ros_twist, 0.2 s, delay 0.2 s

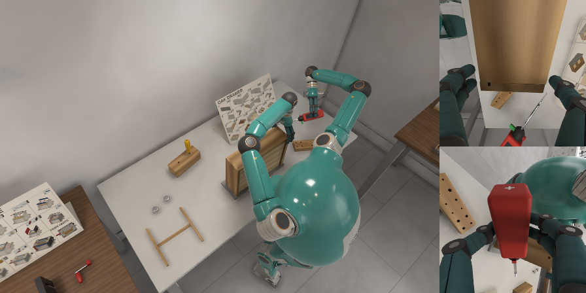R 220 -481 265, -50 64 -59, -20 58 79, 35, tips 0 -27 145, 12 25 146, -12 25 146. L 290 -256 280, 0 0 -100, 96 -28 0, 108, tips 0 63 145, 12 -62 147, -12 -62 147. Base. Camera -38 657 1403, 38 -47 -80, -79 -61 -2

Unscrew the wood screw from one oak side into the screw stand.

right_twist: {linear: {x: -0.021, y: 0.008, z: -0.011}, angular: {x: 0.06, y: 0.78, z: -0.79}}
right_gripper: {position: 0.020}
right_thumb: {thumb_x: 0.000, thumb_y: 0.000, thumb_z: 0.000}
right_index: {index_x: 0.000, index_y: 0.000, index_z: 0.000}
right_middle: {middle_x: 0.000, middle_y: 0.000, middle_z: 0.000}
left_twist: {linear: {x: 0.000, y: 0.000, z: 0.000}, angular: {x: 0.00, y: 0.00, z: 0.00}}
left_gripper: {position: 0.108}
left_thumb: {thumb_x: 0.000, thumb_y: 0.000, thumb_z: 0.000}
left_index: {index_x: 0.000, index_y: 0.000, index_z: 0.000}
left_middle: {middle_x: 0.000, middle_y: 0.000, middle_z: 0.000}
cmd_vel: {linear: {x: 0.000, y: 0.000}, angular: {z: 0.00}}
